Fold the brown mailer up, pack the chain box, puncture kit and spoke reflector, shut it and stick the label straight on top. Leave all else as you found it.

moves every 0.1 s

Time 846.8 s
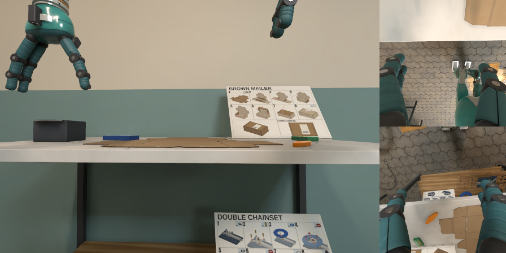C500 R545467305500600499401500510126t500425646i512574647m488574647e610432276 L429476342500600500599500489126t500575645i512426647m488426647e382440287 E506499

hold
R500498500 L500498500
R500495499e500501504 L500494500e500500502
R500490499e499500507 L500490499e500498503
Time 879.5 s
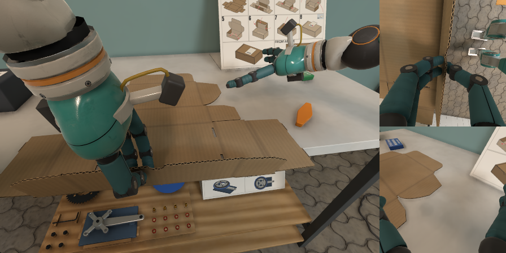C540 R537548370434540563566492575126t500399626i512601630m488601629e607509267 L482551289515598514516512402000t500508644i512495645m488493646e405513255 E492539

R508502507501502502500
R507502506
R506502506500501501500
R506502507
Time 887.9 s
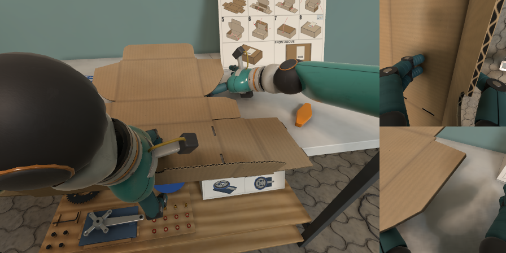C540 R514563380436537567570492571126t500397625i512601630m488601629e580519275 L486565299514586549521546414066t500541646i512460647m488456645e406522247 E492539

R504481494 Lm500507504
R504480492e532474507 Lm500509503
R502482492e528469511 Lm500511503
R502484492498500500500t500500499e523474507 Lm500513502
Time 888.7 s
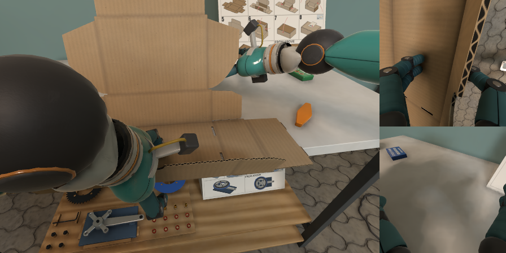C540 R516547369436537567570492571126t500399626i512601630m488601629e598512272 L486566299514586549521546414067t500541646i512460647m488455647e406522247 E492539

R504484472t500498498e516515475 Lm500517500
R504489469t500497498e515515474 Lm500517500
R504494468e513514474 Lm500518500
R504499467500500500500e512513473 Lm500518500
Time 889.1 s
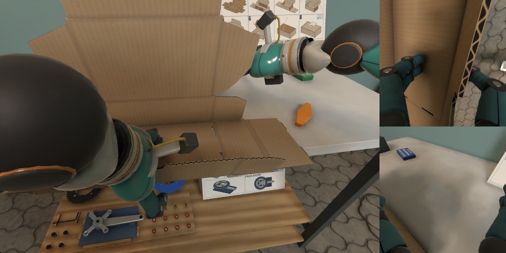C540 R518542356436537567570493571126t500398626i512601630m488601629e604518261 L486565299514586549521546414066t500541646i512460647m488456647e406522247 E492539

R503504467t500498498e511512473 Lm500519500
R503510468
R503514471 Lm500520499
R502515477t500497497
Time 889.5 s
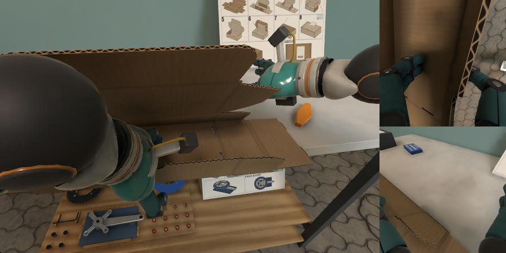C540 R520546341436537567570493571126t500399626i512601630m488601629e608524249 L486565300514586549521546414066t500541646i512460647m488456647e406522247 E492539

R502512484 Lm500521499
R501507492 Lm500521499
Lm500522499
R500504497t500495495
Rt500494494
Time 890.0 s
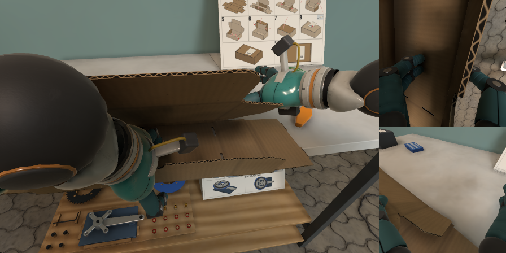C540 R520547338437537568571494570126t500401628i512601630m488601629e608526244 L486565300514586549521546414066t500541646i512460647m488457647e406522247 E492539

Rt500493493 Lm500523498
hold
Rt500492492 Lm500524498
hold
Rt500491491 Lm500524498
hold
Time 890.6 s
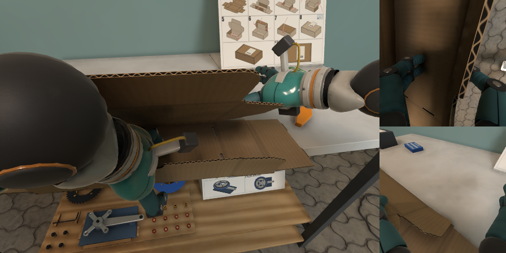C540 R520547338437537568571494570126t500401628i512601630m488601629e608526244 L486565300514586550521546414065t500541646i512460647m488458646e406522247 E492539

Rt500491491 Lm500524498
Rt500491491 Lm500525498
hold
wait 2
R498497508 Lm500525498
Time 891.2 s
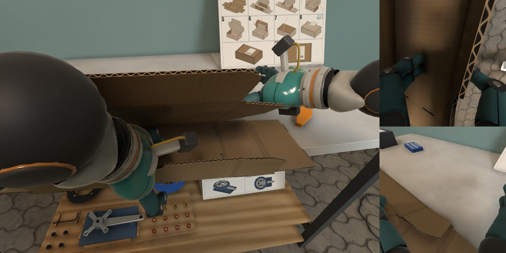C540 R520547338437537568571494570126t500400627i512601630m488601629e608526244 L486565300514586550521546414065t500541646i512460647m488458646e406522247 E492539

R496490520
R495485536501499499500t500492492
R495487547 Lm500526498
R496496553e488474545
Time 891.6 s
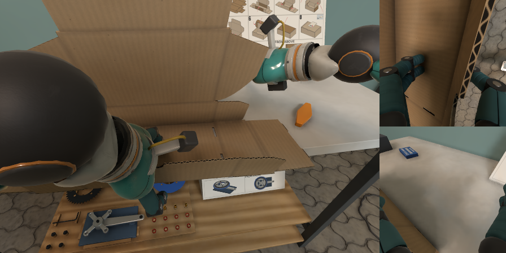C540 R518543351436537567570493571126t500398625i512601630m488601629e606521257 L486565300514586550521546414065t500541646i512460647m488459646e406521247 E492539

R498505552
R506508537t500497498
R513507521500500500500t500499500
R516506513t500501500
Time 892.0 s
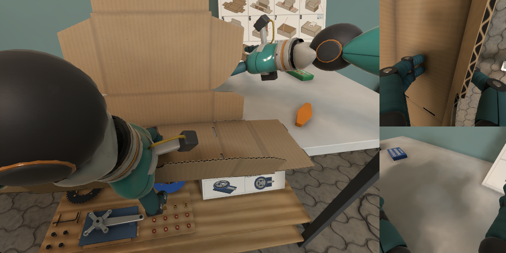C540 R521545368436537567570493571126t500397625i512601630m488601629e603510270 L485565300514586550521546414064t500541646i512460647m488459647e406521248 E492539

R516506512
R516506512e505478511
R523505511 Lm500525497
R530503509
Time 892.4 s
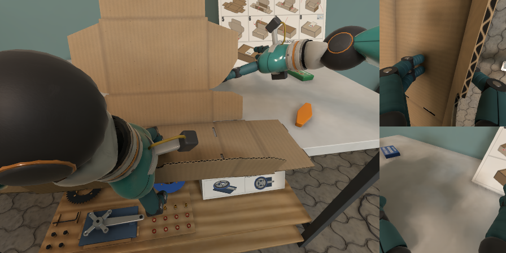C540 R530547373437537568571492570126t500399626i512601630m488601629e605503273 L486565300514586550521546414064t500541646i512460647m488460647e406521247 E492539

R533503504499498500500
R531504494499494499500
R526506480498488498500
R515506469498483497500
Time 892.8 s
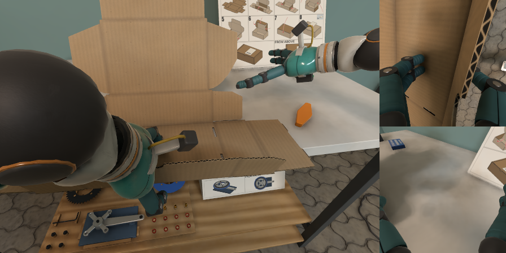C540 R542548367430540559561493579126t500399626i512601630m488601629e608510266 L485565300514586550521546414064t500541646i512460647m488460646e406521247 E492539

R507505465498481497500 Lt500498500i500502500m500521498
R501506463497481497500 L499507493495501499500t500495500i500505500m500510500
R500507463497481497500 L499498487496501499500m500507500
R500507462497481497500e508495495 L498484483494501499500t500495500i500505500m500505500
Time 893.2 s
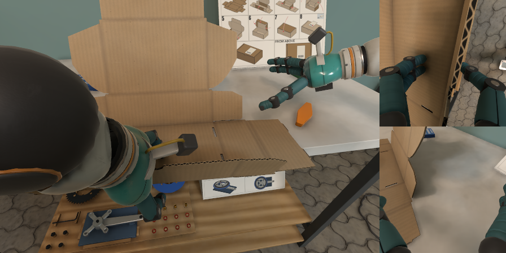C540 R543550352419545539540493591126t500399626i512601630m488601629e613510260 L485564297515586549520545413059t500538646i512464647m488460647e405521247 E492539

R500506462497481497500e507493497 L496469483491501500500i500503500m500505500
R500506462497481497500 L494459487487502501500t500497500i500503500m500501500
R500509462496481497500 L492457490483503502500t500499500i500501500m500502500
R500508463496481497500 L492455499482504500500e500472525
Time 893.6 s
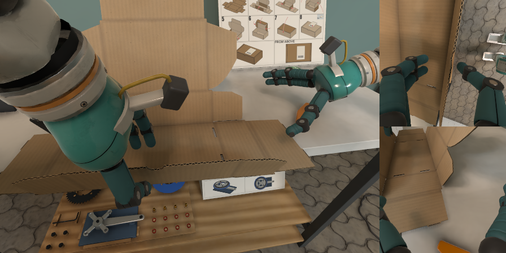C540 R543553333414550510510496599126t500399626i512601630m488601629e616508258 L482547291515594530516528405051t500534646i512467647m488465647e404515253 E492539

R500508464497482497500 L493456509482504497500e498467525
R500506470497485497500 L491469524486504492500e491473513
R500505479498489498500 L489488538493504486500e486489498
R500504488499493499500 L487505545498503483500
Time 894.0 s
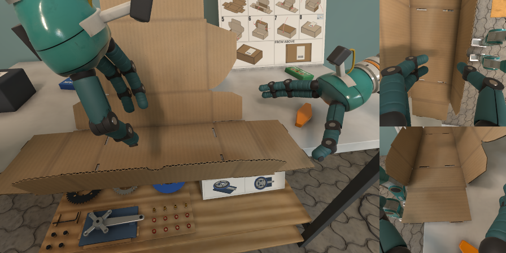C540 R543555321415553492490499599126t500399626i512601630m488601629e617507258 L479536303530594514513511401051t500534646i512467647m488466647e401504258 E492539

L488515546500503482500
R500500500 L493527535501502486500
L500543519500501493500
L505547507500501498500
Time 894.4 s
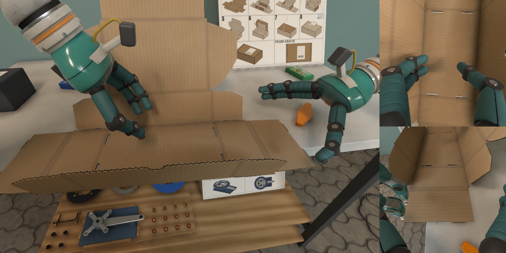C540 R543555321416553491488499599126t500399626i512601630m488601629e617506258 L477549316545588512511508401051t500534646i512467647m488466647e400510254 E492539

L506543502
L505534500501500500500
L504523499
L502513499
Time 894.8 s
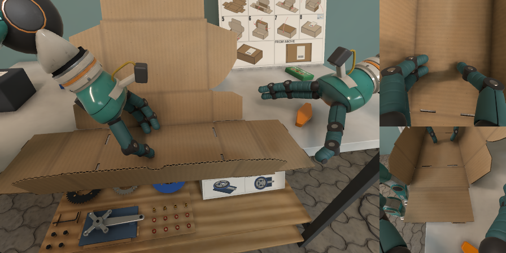C540 R543555321416553491489499599126t500399626i512601630m488601629e617507259 L479560316546588513511509401051t500534645i512467647m488466647e404516252 E492539

hold
Lt500501501
Lm500501500
Lt500502501
hold
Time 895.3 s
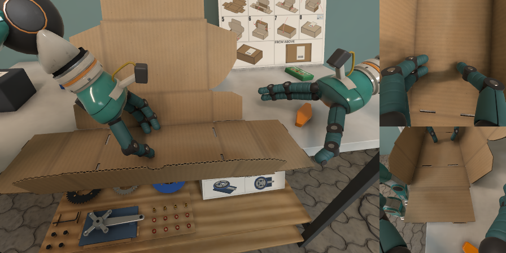C540 R543556321416553490489500599126t500399626i512601630m488601629e617507259 L479560316546588513511509401051t500534645i512467647m488466646e404516252 E492539

Lm500502500
R500499502
hold
Lt500502502
Lt500503502
hold
R500501501499502500500
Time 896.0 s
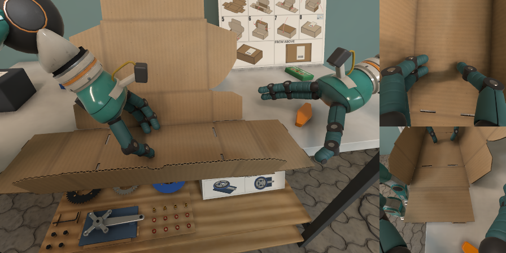C540 R543555321416553491489500599126t500399626i512601630m488601629e617507259 L479560316547588512511508401051t500534645i512467647m488466646e404515252 E492539

R499504499499505500500
R498509497500510499500
R496514494500515499500
R489514494500516499500
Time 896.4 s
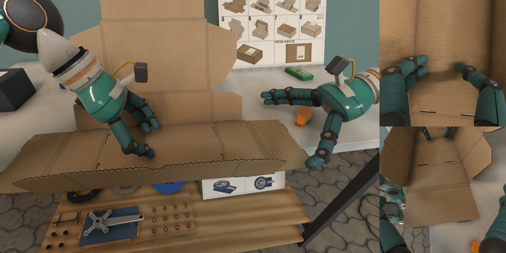C540 R542559320416554502503500600126t500399626i512601630m488601629e620508253 L479560316547588512511508401051t500534645i512467647m488466646e404515252 E492539

R473510499501511500500
R462505503501503500500
R468502505500492501500 Lt500504502m500502501
R480500504500486501500t500500501i500493504m500493504
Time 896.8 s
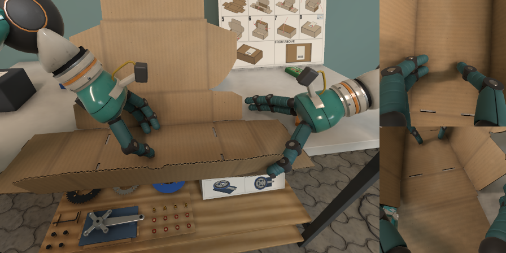C540 R529562320416554506507500600126t500399626i512601630m488601629e616512255 L479560317547588512511508401051t500534646i512467647m488466647e404515252 E492539

R488499502500486501500i500487508m500487508 Lt500504501
R492499500500490500500t500500501i500499500m500487508 L501511498m500501500
R495499499499494500500i500504498m500488508
R498499499m500488509
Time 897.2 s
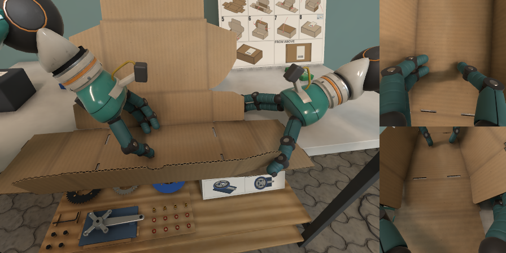C540 R526561320415553494492500600126t500398626i512595633m488589637e610513261 L479560317546588513511508401051t500535646i512467647m488467647e404515252 E492539

Rm500489508
R500498500m500488506
R500498500t500504503i500496503m500498500
R500498500500499500500i500495503m500501498 Lm500500499
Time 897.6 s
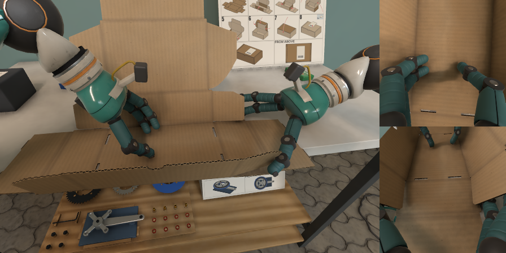C540 R526560320415553492491500600126t500399627i512599631m488575646e611512261 L479560317546588513511508401051t500535646i512467647m488467647e404515252 E492539

R501498500t500505504i500494504m500502499 Lm500499500
Rt500504503m500499501
R501498500m500498501e503495501
Rt500503502i500497501
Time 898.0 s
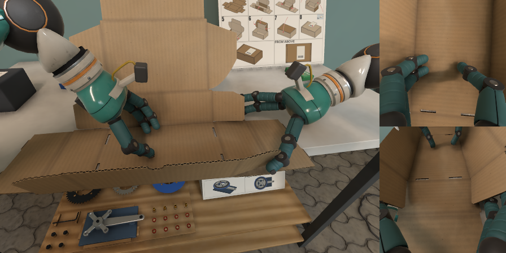C540 R526560319415552492490500600126t500404630i512594634m488577645e611512261 L479560317546588512511508401051t500535645i512467647m488467646e404515252 E492539

R500498501m500498501
R500499500t500504503i500496502m500497502
R499498500t500504503i500496502m500497502
R499498500m500497501
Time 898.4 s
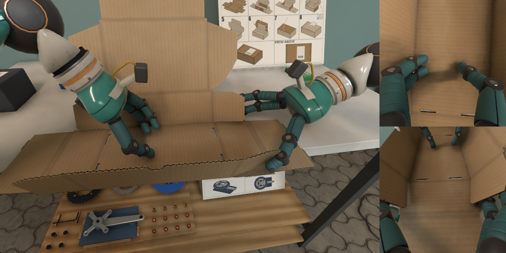C540 R526559319415553492490500600126t500406632i512591635m488574646e612511261 L479560317546588512511508401051t500535645i512467647m488467646e404515252 E492539

R498498500i500497502m500498501
R497498500t500502502
R496498500m500499501
R495499500t500502502i500498502
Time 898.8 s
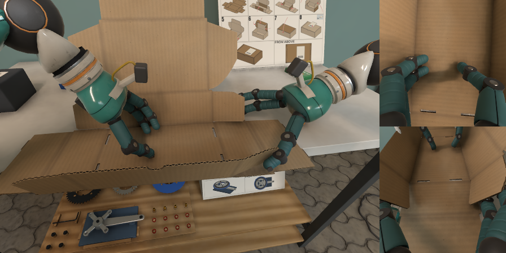C540 R526558319415552492490500600126t500408634i512589637m488572647e612511261 L479560317546588512511508401051t500535645i512467647m488467646e404515252 E492539

R495500500t500502502i500497502m500498501 Lt500504501
R495500500i500496502
R495500500t500503502m500498501 Lm500499501
R495501500i500496502m500498500
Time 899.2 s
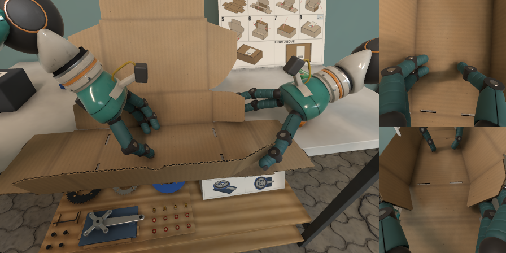C540 R524558319415552492490500600126t500410636i512586638m488570648e611511261 L479560317546588512511508401051t500535645i512467647m488467646e404515252 E492539

R493501500m500498500
R492500499
R490500499i500498502 Lm500498501
R489500499t500501501i500498502
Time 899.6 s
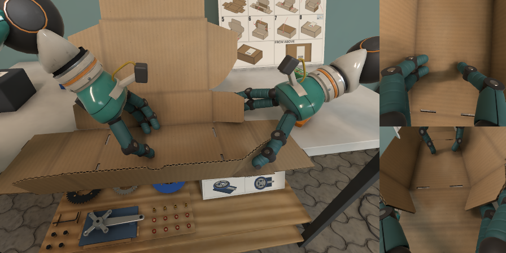C540 R522557318415552492490500600126t500411636i512585639m488568648e610511262 L479560317546588513511509401051t500535645i512467647m488467647e404516252 E492539

R487500499500500499500t500501501i500499501m500497501 Lt500504502
R484500498t500503501i500498501m500494501 Lm500498500
R478501498t500503502i500497502m500492502
R473501497t500503502m500496501 Lm500498500
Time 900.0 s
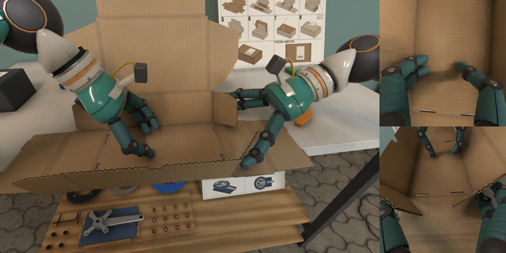C540 R516557318416553493491500600126t500411636i512586639m488566648e608512264 L479560317546588512511508401051t500534646i512467647m488466647e404515252 E492539

R470502496t500505503m500500499 Lm500498500
R471502496t500506504i500494503m500499500 Lt500505501
R479502497t500507504 L502511498501499500500
Rt500508505i500492504m500498501
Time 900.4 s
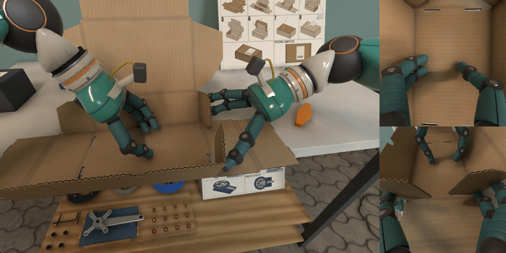C540 R508557317416553492490500600126t500410636i512588638m488566648e604513266 L479560317546588512511508401052t500535645i512467647m488465647e404515252 E492539

Rt500509505i500491505m500497501 Lm500501500
Rt500510506m500496501
Rt500511506i500490505
R490503497t500512506i500489505m500495501
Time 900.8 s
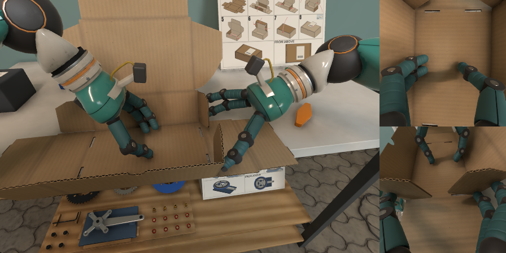C540 R508557317416553491490500599126t500411637i512587639m488565649e604513266 L479560317546588512511508401053t500536645i512467647m488465646e404515252 E492539

R489503497t500513507i500488506m500494501 Lm500502501
R488504497t500513507i500488506m500494501
R487505497t500514507i500488506m500494501 Lt500503502
R486505496t500515507i500486507m500494501
